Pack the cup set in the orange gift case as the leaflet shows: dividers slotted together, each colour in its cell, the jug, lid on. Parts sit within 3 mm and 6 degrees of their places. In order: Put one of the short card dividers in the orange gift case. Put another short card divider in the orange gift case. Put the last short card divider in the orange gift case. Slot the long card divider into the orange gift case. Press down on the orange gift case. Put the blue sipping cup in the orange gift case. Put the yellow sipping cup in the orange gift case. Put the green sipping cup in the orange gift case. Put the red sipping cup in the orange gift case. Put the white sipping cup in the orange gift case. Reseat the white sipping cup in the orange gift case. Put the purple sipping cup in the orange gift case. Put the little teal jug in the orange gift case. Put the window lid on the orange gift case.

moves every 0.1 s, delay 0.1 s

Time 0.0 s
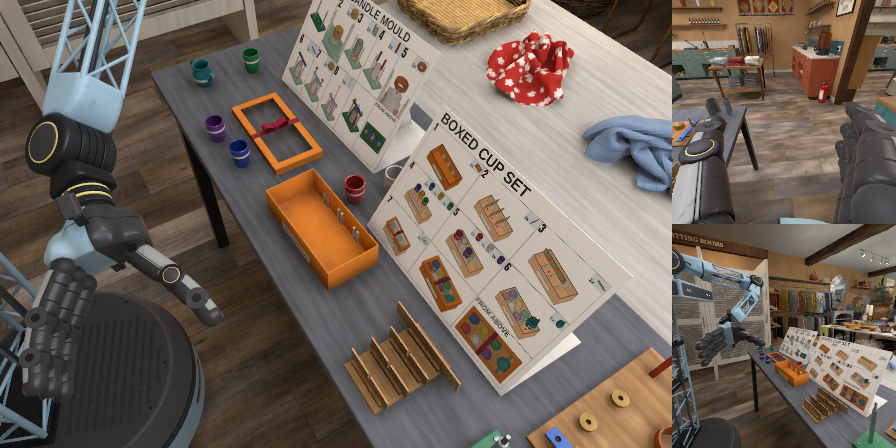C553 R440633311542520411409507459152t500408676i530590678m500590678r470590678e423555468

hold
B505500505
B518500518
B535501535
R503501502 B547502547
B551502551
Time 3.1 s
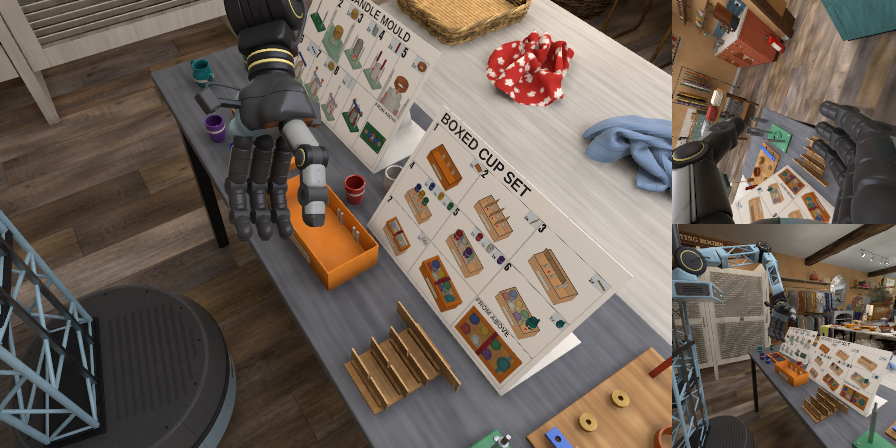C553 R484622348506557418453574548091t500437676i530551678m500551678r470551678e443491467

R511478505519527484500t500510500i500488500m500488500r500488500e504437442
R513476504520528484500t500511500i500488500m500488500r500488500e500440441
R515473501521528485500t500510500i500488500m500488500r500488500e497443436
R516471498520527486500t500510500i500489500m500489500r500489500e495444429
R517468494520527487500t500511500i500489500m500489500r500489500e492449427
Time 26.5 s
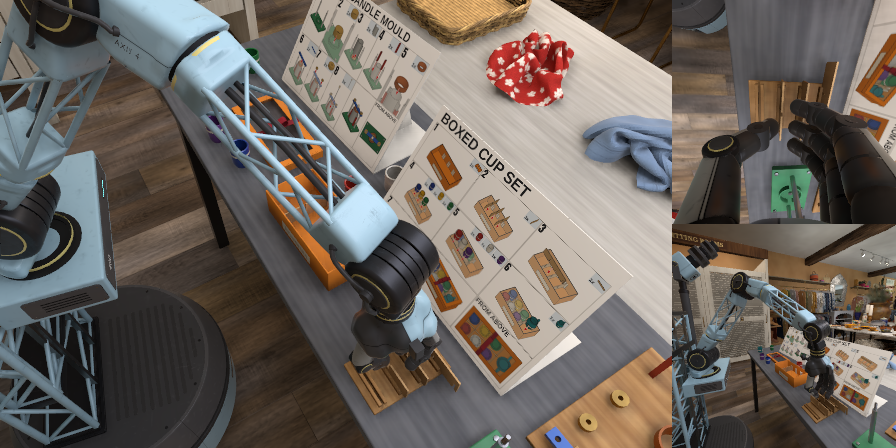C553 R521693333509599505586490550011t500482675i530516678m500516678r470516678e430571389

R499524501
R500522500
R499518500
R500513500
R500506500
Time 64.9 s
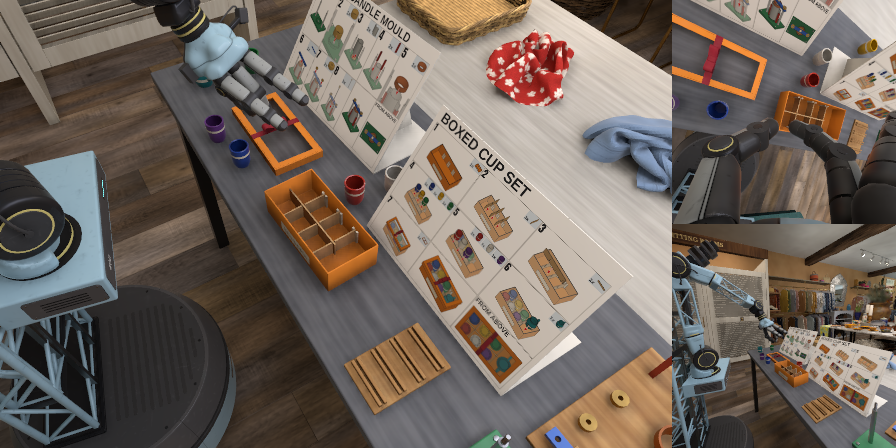C553 R457661445546589495573460445013t500481676i530626655m500517678r470626655e346548380

R473519524480470503500e509498515
R474525521479471507500e515498522
R475528519479472510500e520498526
R478531517479473513500
R480532514480475514500
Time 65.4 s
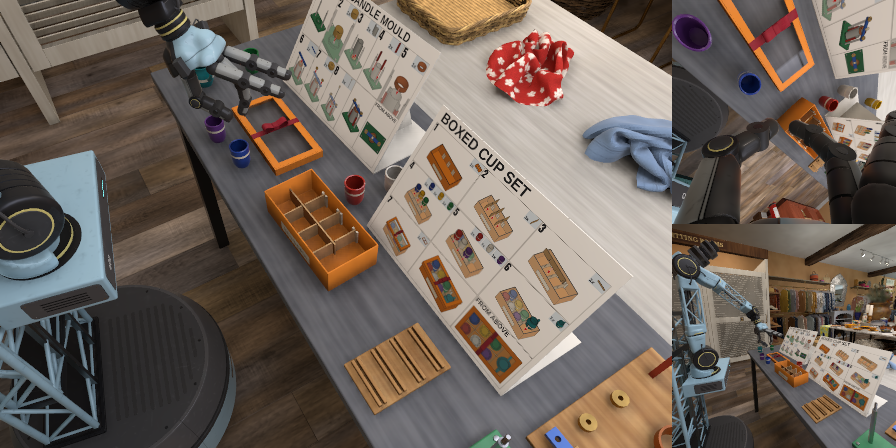C553 R444673455540590485592460503013t500481676i530626655m500517678r470626655e354547391

R483531511483477513500
R486529509486480511500
R490526506491486508500
R494522504495491504500
R497515501
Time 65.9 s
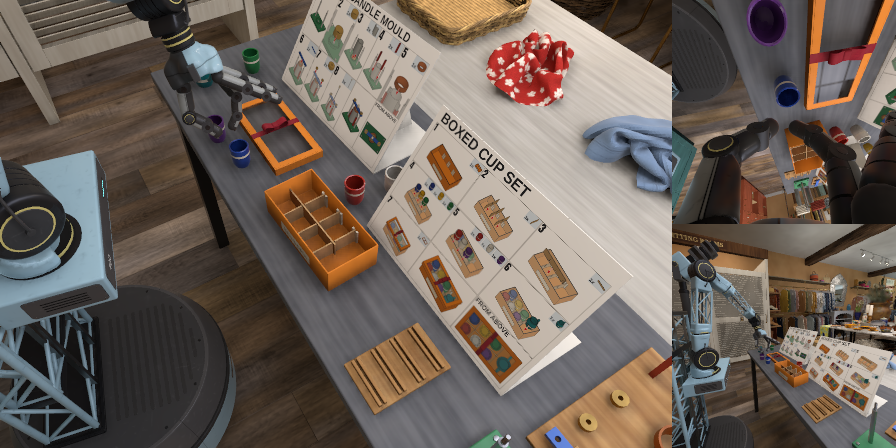C553 R438687459531592476590480538013t500481676i530626655m500517678r470626655e365548404

R499509499
R500506499
hold
R500501500
hold
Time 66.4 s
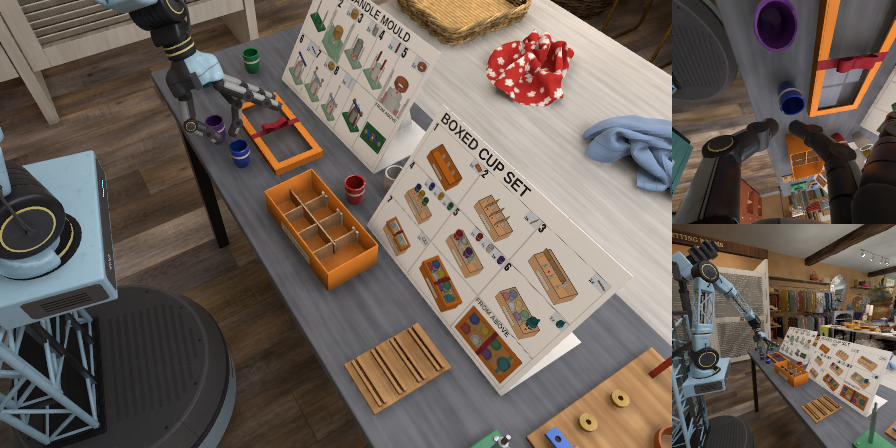C553 R437690459531592476590480539013t500481676i530626655m500517678r470626655e367548405

hold
R500508501500499501500
R500517502
R501523502
R501523501501500500500
R500518500
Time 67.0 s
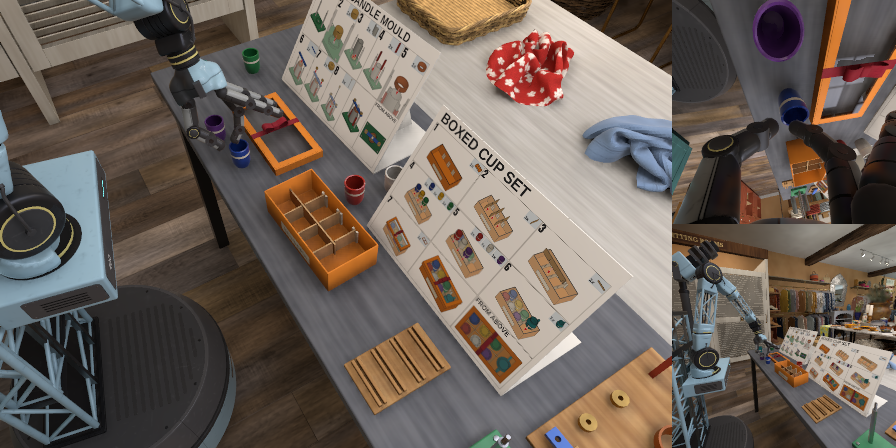C553 R438697460531592476590480540013t500481676i530626655m500517678r470626655e371550410

R499513500
R499506500
hold
hold
hold
Rt500509499m500492499
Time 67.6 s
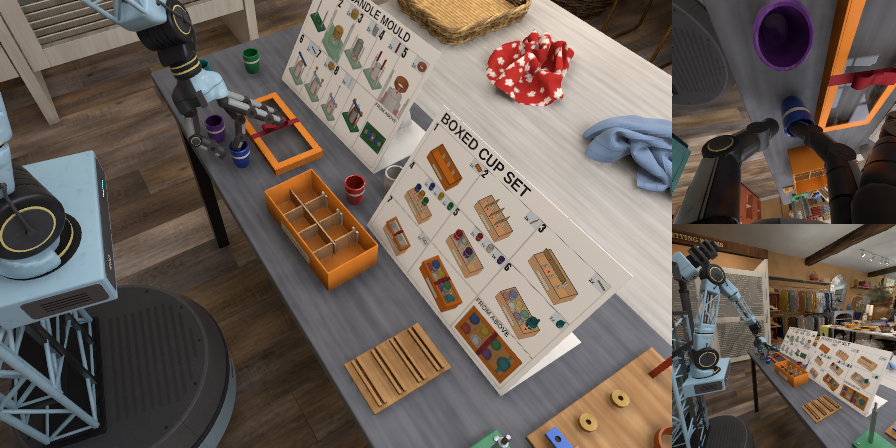C553 R437701460531592477590480540013t500481676i530626655m500517678r470626655e373550412

hold
Rt500507499m500493499
hold
Rt500505499m500494498
Rt500506499m500492497
Rt500508498m500490496
Rt500508497m500487494
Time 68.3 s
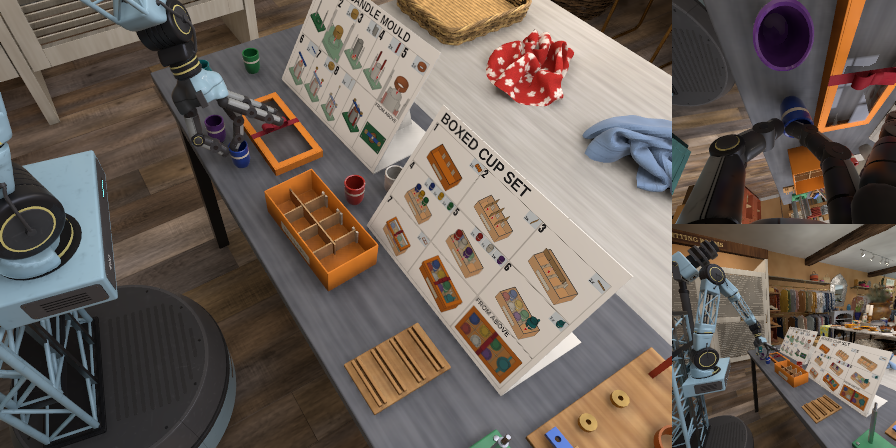C553 R437701460531592477590480540000t500489676i530626655m500511678r470626655e373550412

Rt500508496m500485493
Rt500508495m500484493
hold
hold
hold
R501490500500495500500
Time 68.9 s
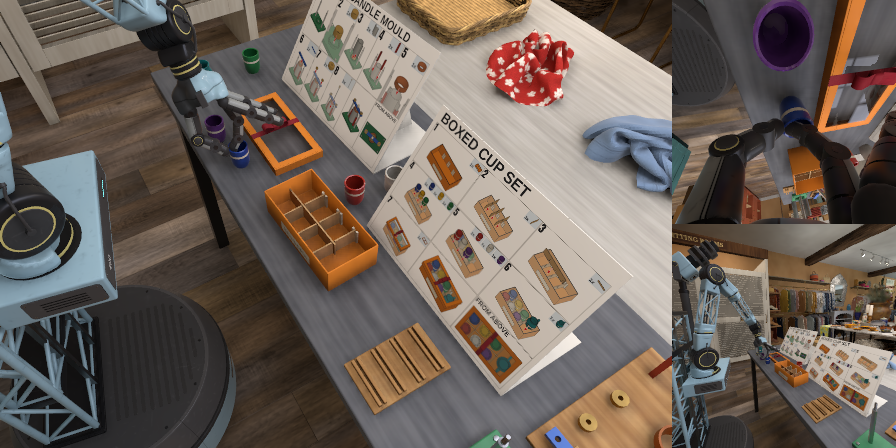C553 R437701460531592477590480540000t500488675i530626655m500510677r470626655e373550412

R503479499500490499500
R507464497500482499500
R512456495500475499500
R517454493501473499500
R519459490501475499500
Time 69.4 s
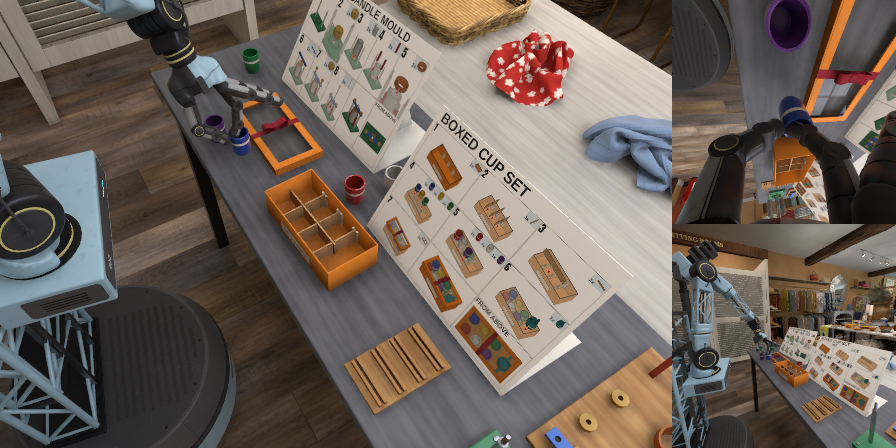C553 R441686459537592486575479563000t500488675i530626655m500510677r470626655e360547396

R520464490500476499500
R521468487499477499500
R522472484499478499500
R523477483500479499500
R523480483500480499500
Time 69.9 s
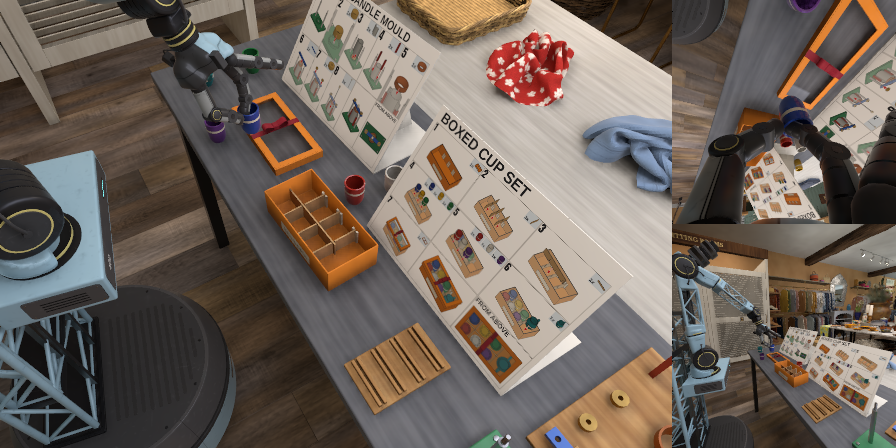C553 R452670453540592502544479587000t500488675i530626655m500510677r470626655e349548383

R522484482499481499500
R522487482499482500500
R522489482499482500500
R522491482499482500500e502500499
R522495482499482499500e504500504
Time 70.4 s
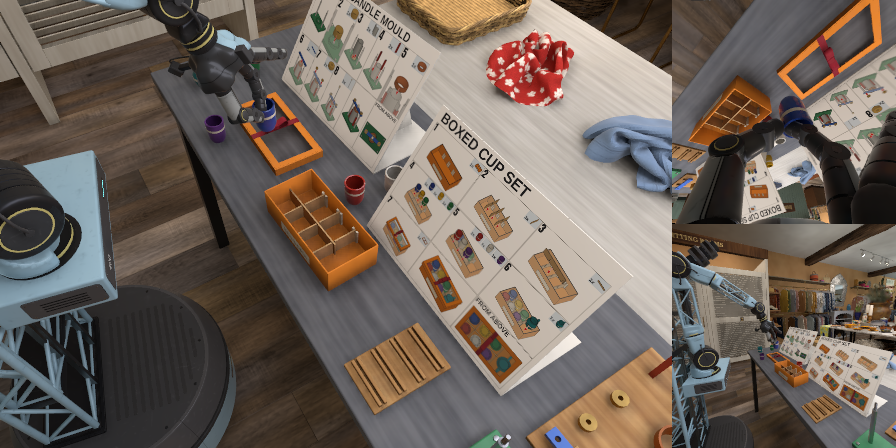C553 R462663444538591515513479597000t500488675i530626655m500510677r470626655e349548379

R523498482500483499500
R522499482500483500500
R522501482500482500500
R521506484499482500500e518498516
R521510484499483500500
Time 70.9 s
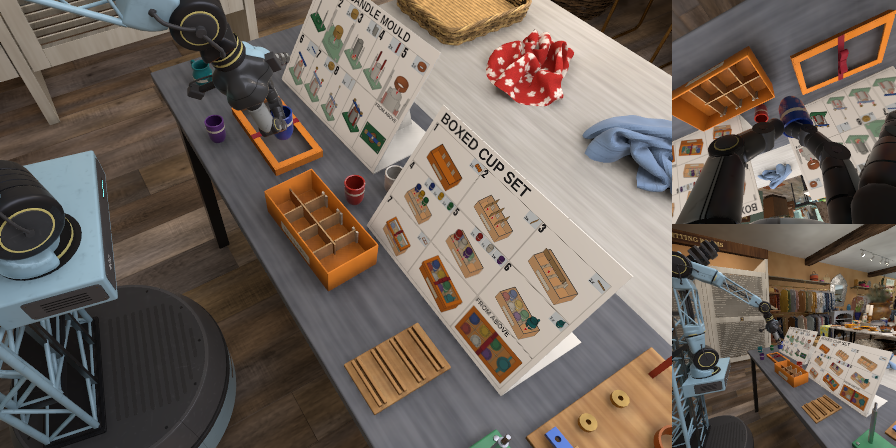C553 R473662436532591525483480596000t500488675i530626655m500510677r470626655e355548383

R521512485499483500500
R520514486499482500500
R520518486500481501500
R519524487500481501500
R517526489500484501500
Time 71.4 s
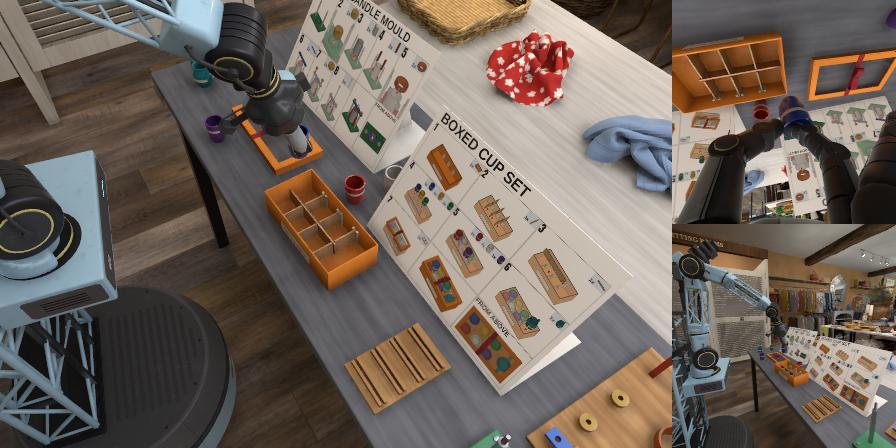C553 R483669428522592533454480587000t500488675i530626655m500510677r470626655e371548396

R511525492499488500500
R506520496499492500500
R502515498
R500510499
R499507500
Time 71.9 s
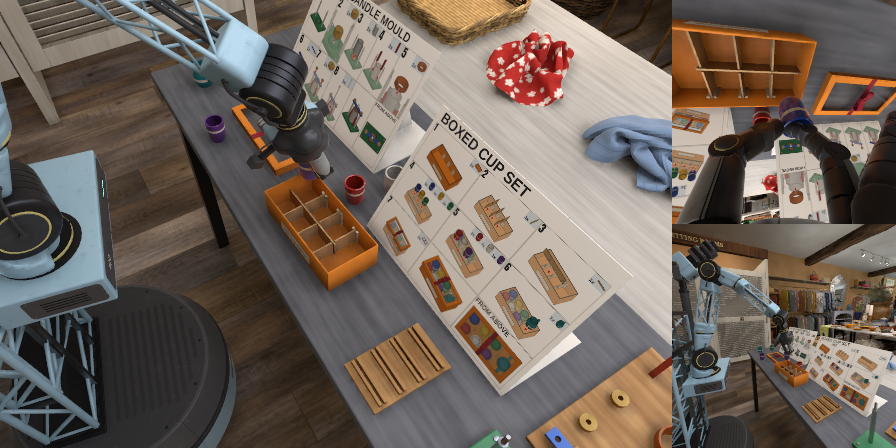C553 R487680425516593535441481578000t500488675i530626655m500510677r470626655e381550403

R500505501
R500502500
R500501500
hold
hold
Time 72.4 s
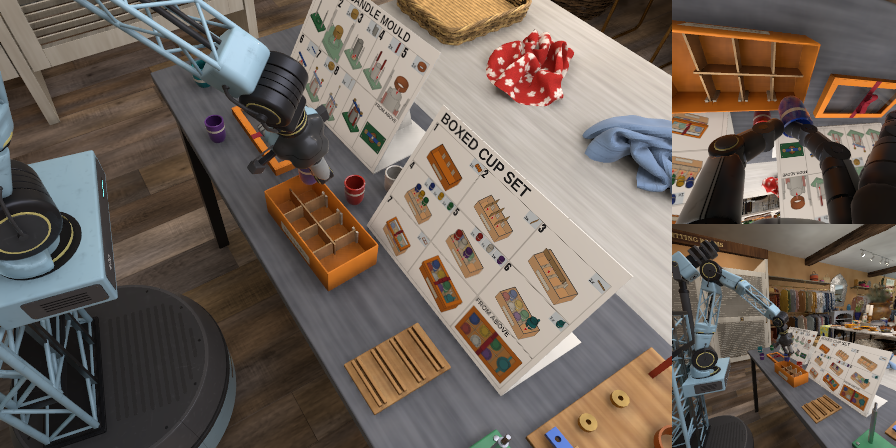C553 R487682426516593534441481579000t500488675i530626655m500510677r470626655e382551404

hold
R495504500498500498500
R492509501497500496500
R492515502497500497500
R497519501
R500524500
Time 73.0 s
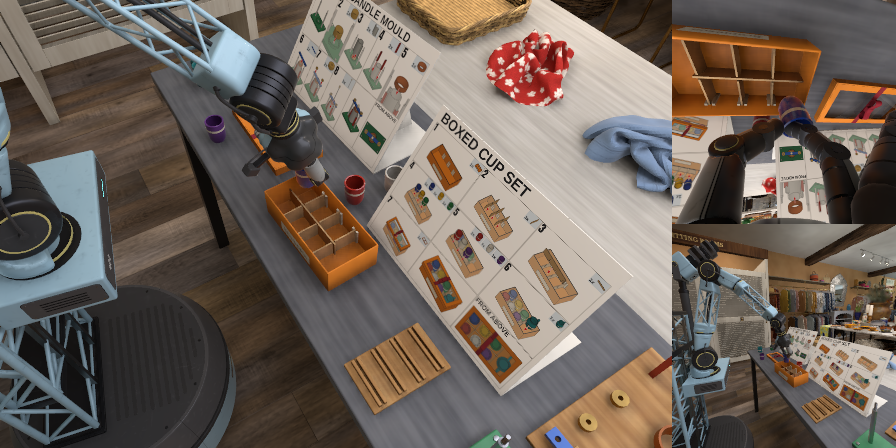C553 R485686426519593531441485579000t500488675i530626655m500510677r470626655e381550404

R500525499
R500523500
R499520500
R499514500
R500510499
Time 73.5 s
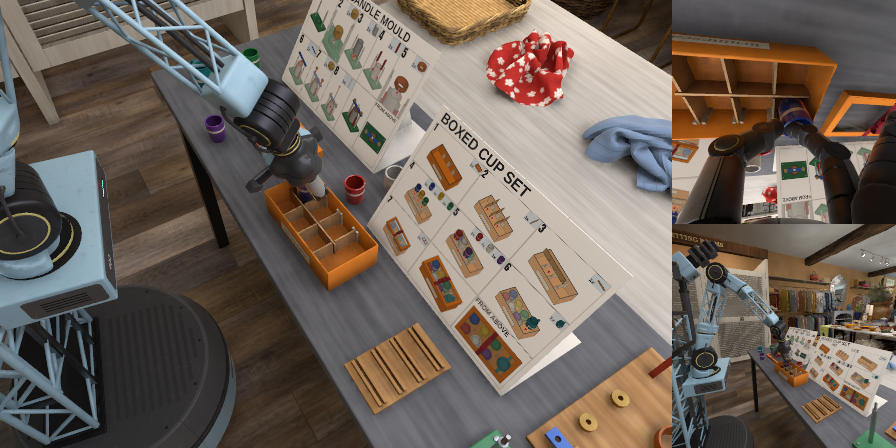C553 R485698426519593531441485579000t500488675i530626655m500510677r470626655e389553408

R500505500
R500502500
hold
hold
R501499500
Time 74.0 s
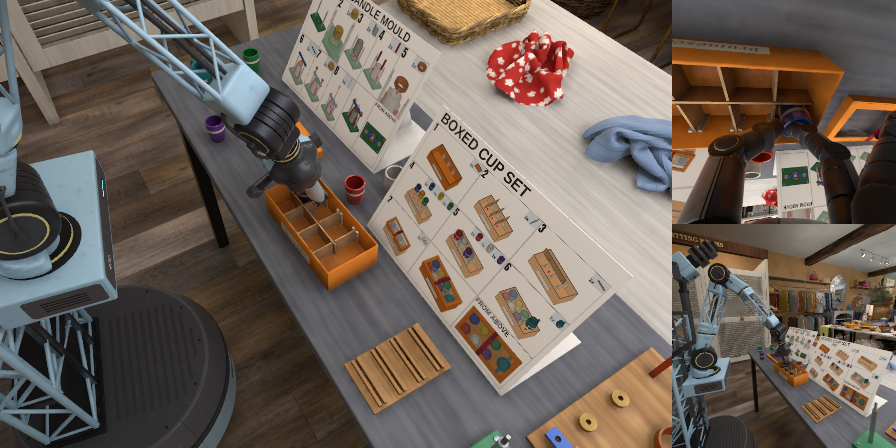C553 R485699426519593531441485579000t500488675i530626655m500510677r470626655e390553408

hold
hold
hold
Rt500490500m500508500
Rt500486499m500507499
Rt500487498m500507499
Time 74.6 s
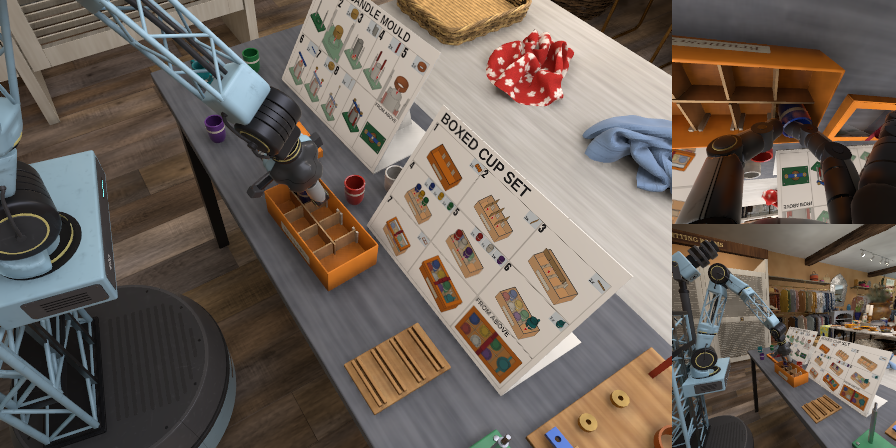C553 R485699426519593531441485579008t500482675i530626655m500514677r470626655e390553408

Rt500494500m500505500
Rt500502501m500502501
Rt500505502m500500502
hold
hold
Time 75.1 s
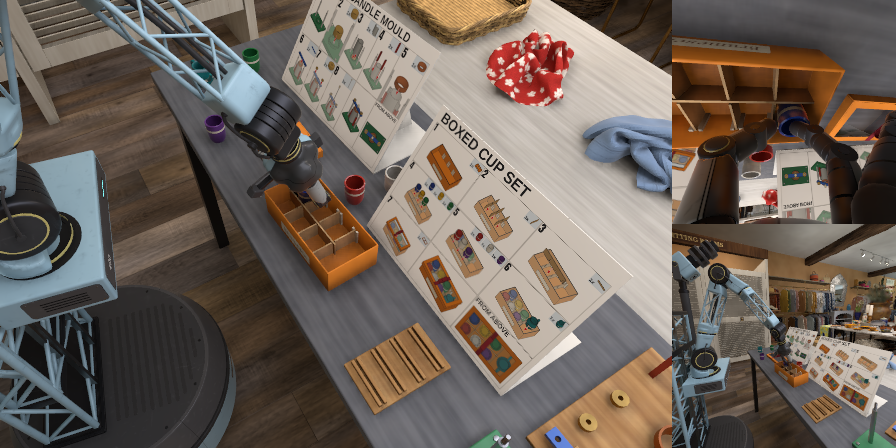C553 R485699426519593531441485579015t500480675i530626655m500517678r470626655e390553408

hold
hold
R500487500
R501474500500501499500
R505461502501508498500
R509458504502516497500
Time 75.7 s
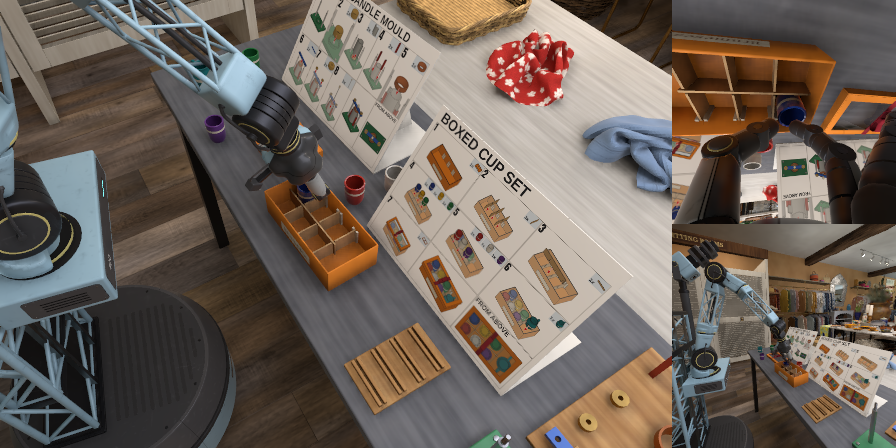C553 R486691426521593531444486581013t500481676i530626655m500517678r470626655e383551405

R514457506502521497500
R519459508503522496500
R523462509503522495500
R525464510503522494500
R527466511504522495500
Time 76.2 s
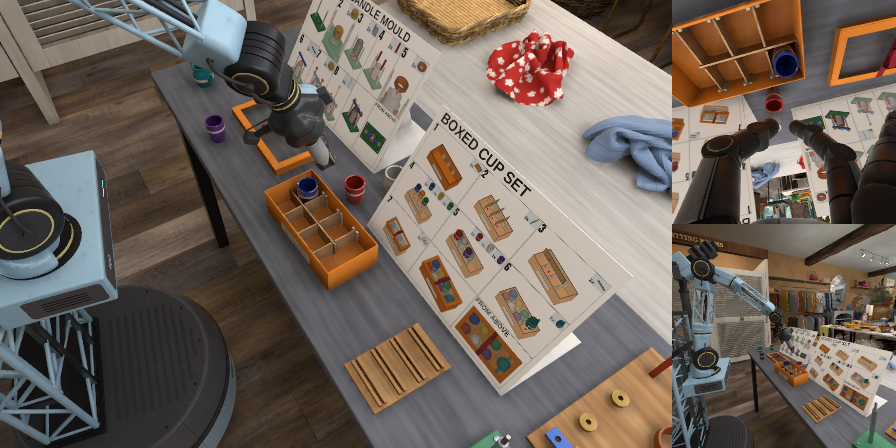C553 R496670430538589524476484596013t500481676i530626655m500517678r470626655e372548398

R529469512504521496500
R532472512504521496500
R534474514504522496500e510503510
R536476515505523497500e516504514
R540479515505524498500e521506521
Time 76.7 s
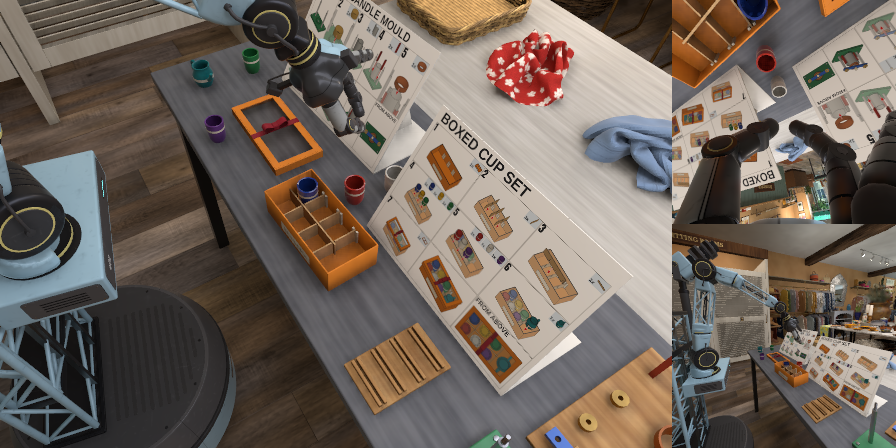C553 R512656436550585513512478597013t500481676i530626655m500517678r470626655e375549402

R543482517505524499500e526508529
R545487518504525499500e532512535
R549490519504527500500e538516538
R553494519505529500500e545521538
R557498516505530499500e553526534
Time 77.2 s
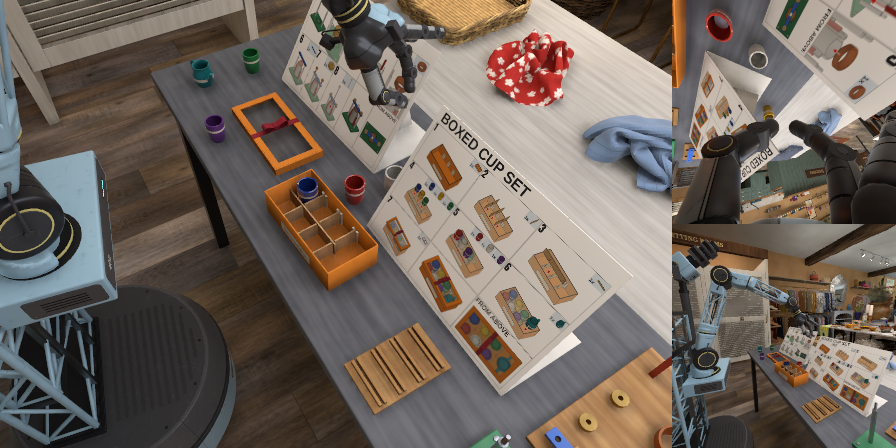C553 R536649444552585497553471580013t500481676i530626655m500517678r470626655e392556419

R556504512505530499500e556529528
R554508508505530499500e558533522
R550514502504529500500e559536516
R547519495503529500500e559538510
R542523488503528501500e559540503
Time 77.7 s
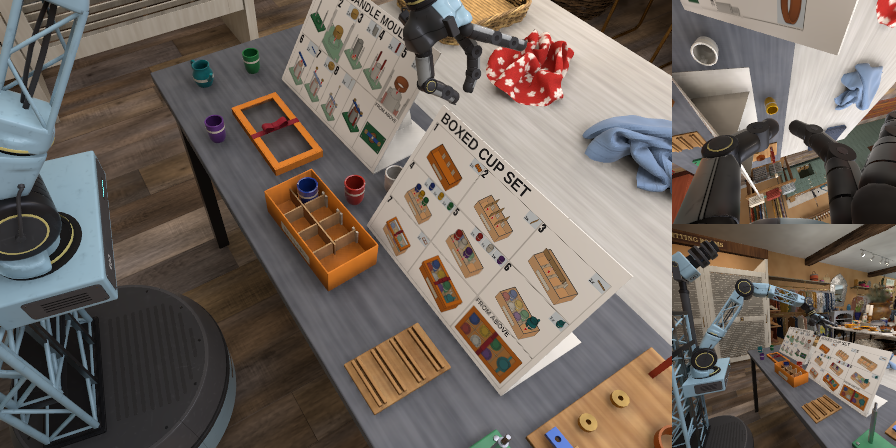C553 R562654447544587477585467541013t500481676i530626655m500517678r470626655e422573429

R536527481502527502500e556542496
R531531474501525503500e554544491
R526533468500524504500e550546493
R522537463500524505500
R518539461500523506500
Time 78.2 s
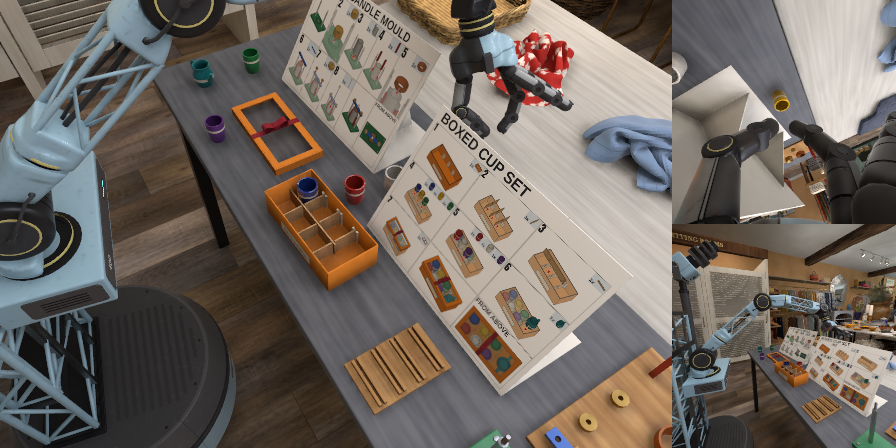C553 R576670433525589463596473498013t500481676i530626655m500517678r470626655e448596427

R514540463499521506500
R510537466499518506500
R505532476499512504500
R502524484
R500515493
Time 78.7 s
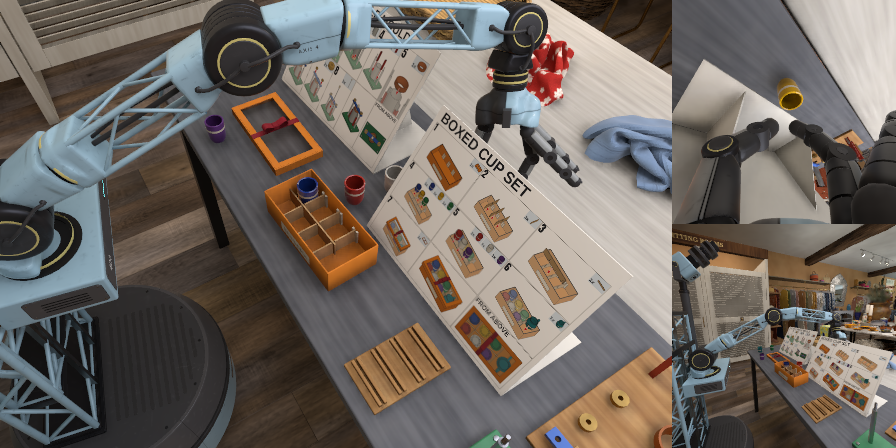C553 R580687418507590458594480473013t500481676i530626655m500517678r470626655e462615424

R500510498
R501506500
R500503500
hold
hold
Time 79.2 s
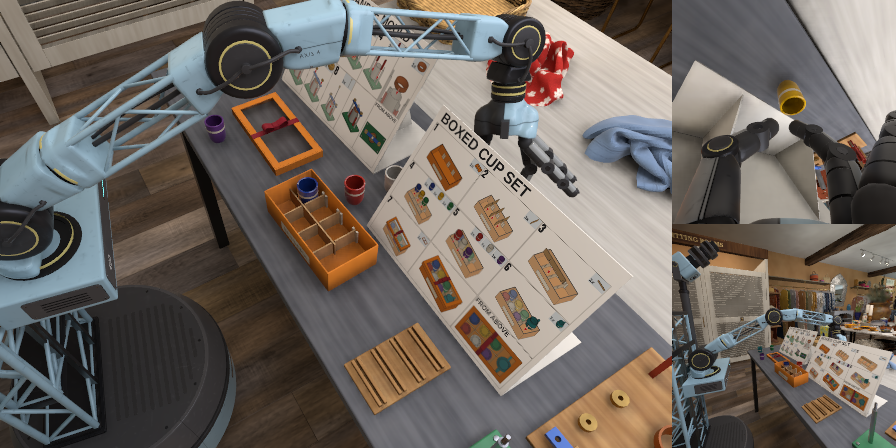C553 R580690418507590457594480474013t500481676i530626655m500517678r470626655e462615424

hold
R501508500
R501516500500501500500
R501523500
R501522500
R500517500
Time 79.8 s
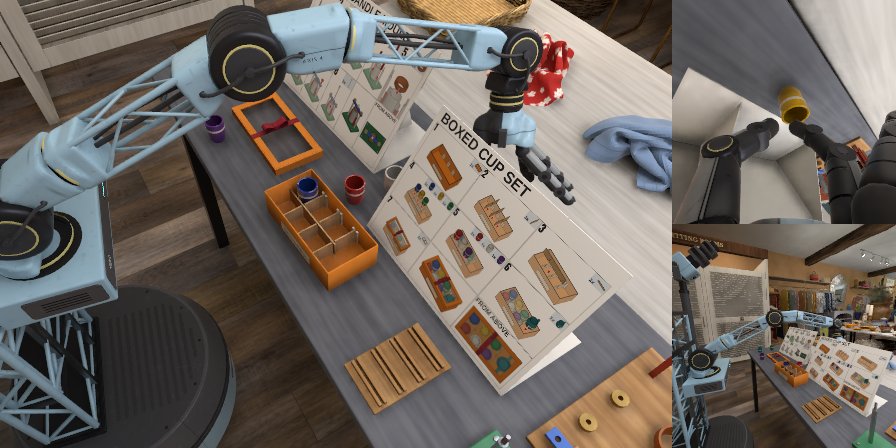C553 R581698418507590457594480473013t500481676i530626655m500517678r470626655e464618424

R500512500
hold
R500502500
hold
hold
Rt500508499m500491498
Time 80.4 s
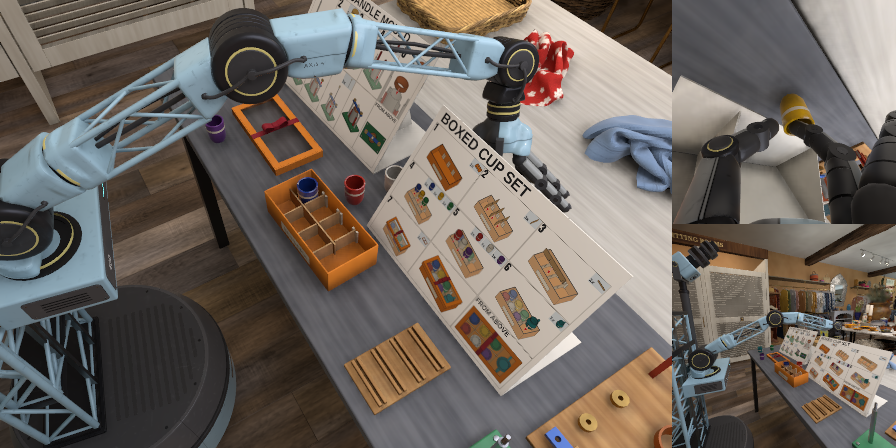C553 R581701418507590457594480473013t500481676i530626655m500517678r470626655e464619425

hold
Rm500493499
Rt500505500m500496499
Rt500506500m500494499
Rt500508499m500492498
Rt500509498m500489496
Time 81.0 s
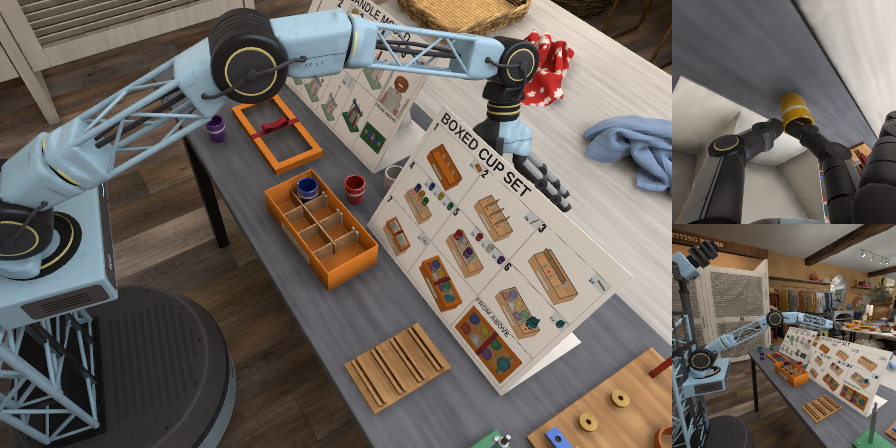C553 R581701418507590457594480473000t500488676i530626655m500511678r470626655e464619425

Rt500510496m500487494
Rt500510494m500486493
Rt500509493m500485493
hold
hold
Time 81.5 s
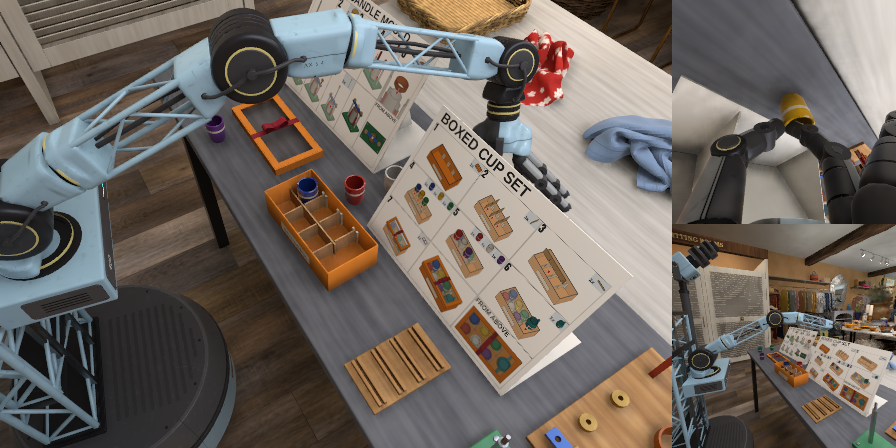C553 R581701418507590457594480473000t500489675i530626655m500511678r470626655e464619425

hold
R501487501
R503472503500498499500
R506453505500491495500
R507441506501484492500
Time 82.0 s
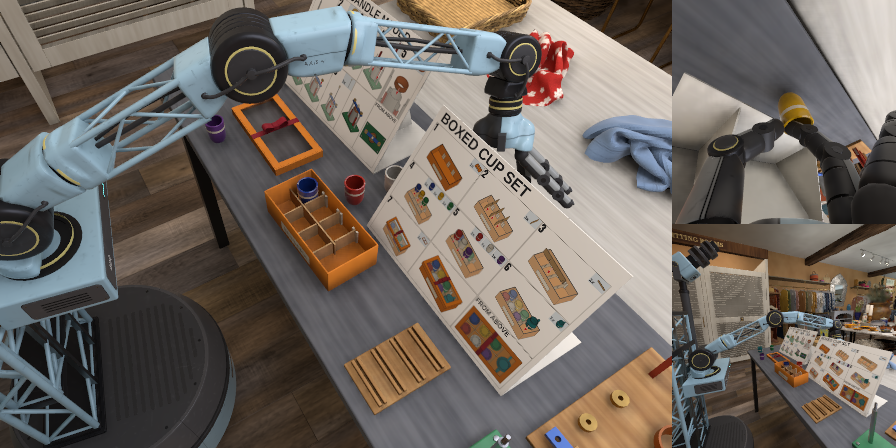C553 R582694418509590458594479475000t500489674i530626655m500510677r470626655e462615424

R506432507500480490500
R504430506500479490500
R500432506499477490500
R496432504498476490500
R488437502496475491500e451448493
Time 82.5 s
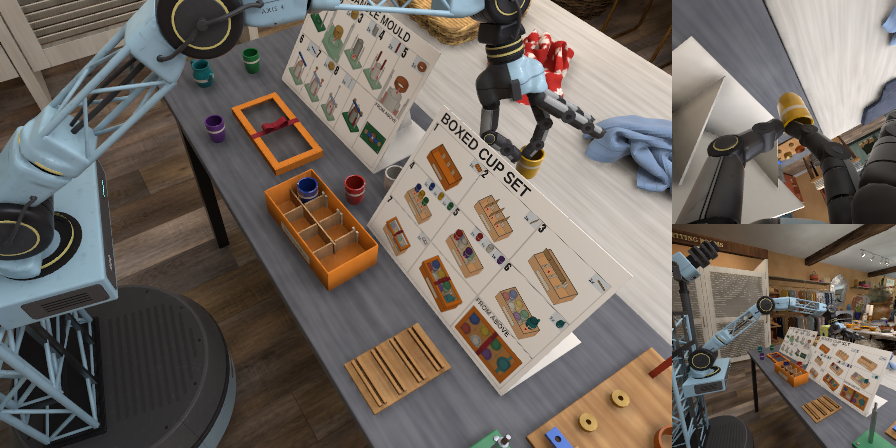C553 R584661421537586465593464509000t500489674i530626655m500510677r470626655e444588420

R483442500495474493500e448452498
R475450496495474495500e446455497
R469459492495475497500e447458486
R465468490494475498500
R461475490494475498500
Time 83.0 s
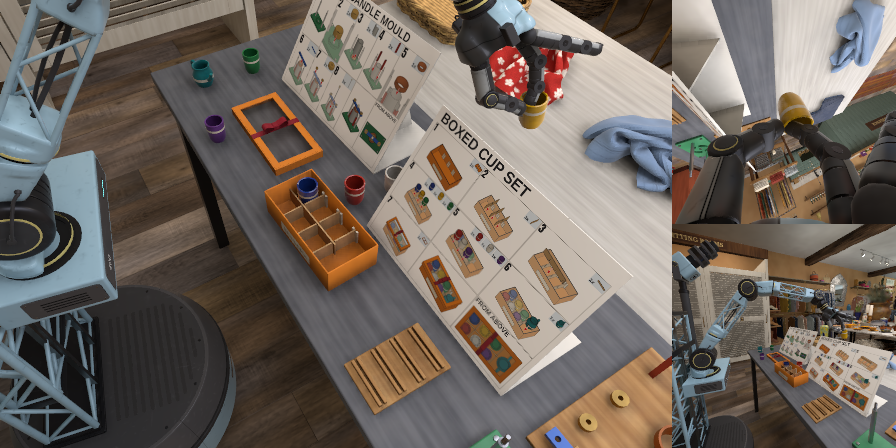C553 R574636420558579480575458551000t500489674i530626655m500510677r470626655e418566415

R456481488494475499500
R452487488494475500500
R452493488494476500500
R453500488494477500500
R453504489494477500500
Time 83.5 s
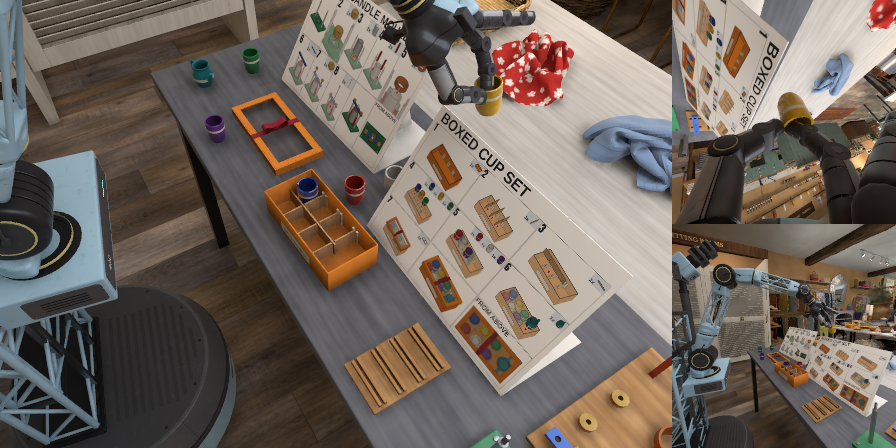C553 R552629415565576497545464582000t500489674i530626655m500510677r470626655e392553399

R455508490494478501500
R457512491495480501500
R460515492495480502500
R461518493495480502500
R462522494495480503500
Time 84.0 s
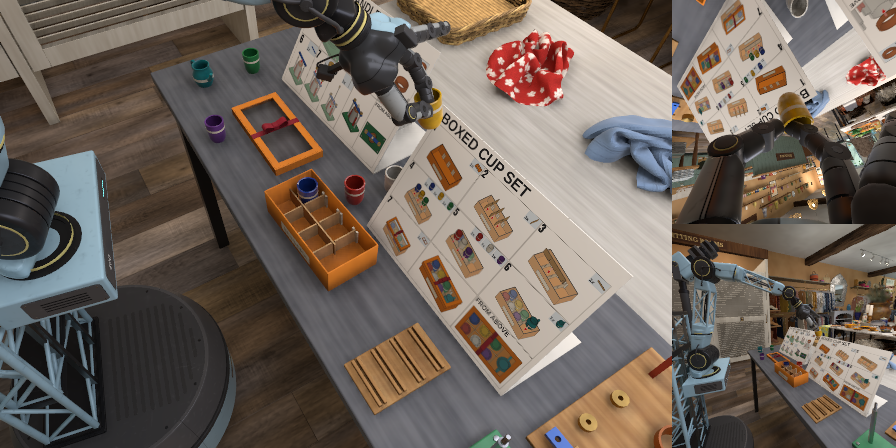C553 R530634411563576513511474596000t500489674i530626655m500510677r470626655e374549392

R462526496496480504500
R462532498496478506500
R460539499495476508500
R460548502495474510500
R462553503496473511500
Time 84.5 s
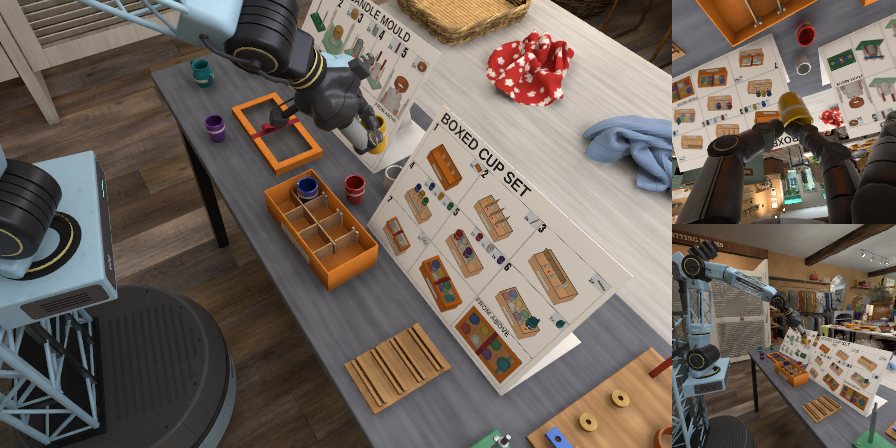C553 R510649410550582527476483596000t500489674i530626655m500510677r470626655e369548391

R467554504497474512500
R474551505497476511500
R481544505498481509500
R488535503499487506500
R494526502500492503500
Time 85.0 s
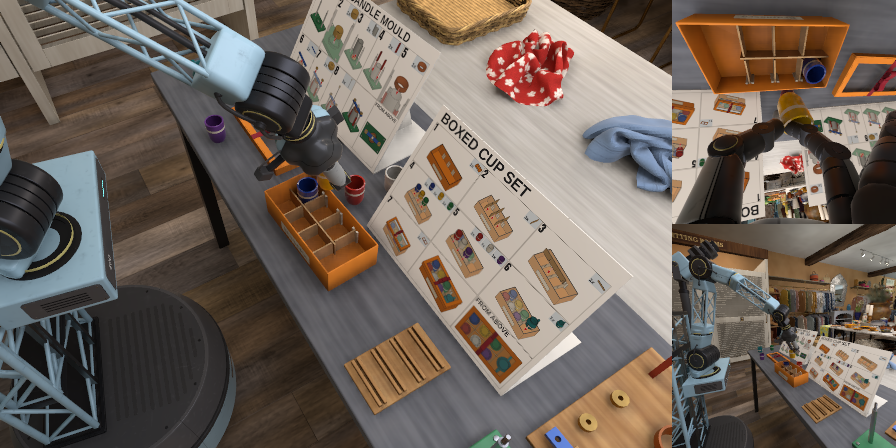C553 R495674413523590537444481580000t500489674i530626655m500510677r470626655e382550390

R498517501
R499511500
R500507500
R500505500
hold
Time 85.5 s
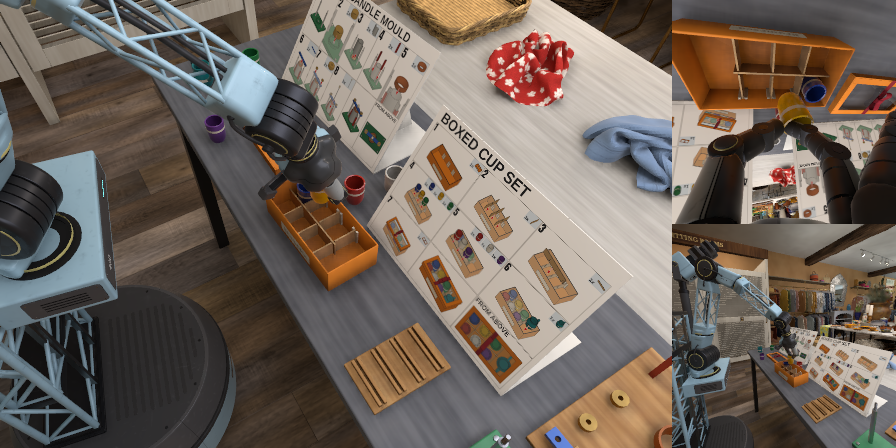C553 R494681413520590538440480578000t500489674i530626655m500510677r470626655e386551389

R500501500
hold
hold
R499505503501500501500
R498510505
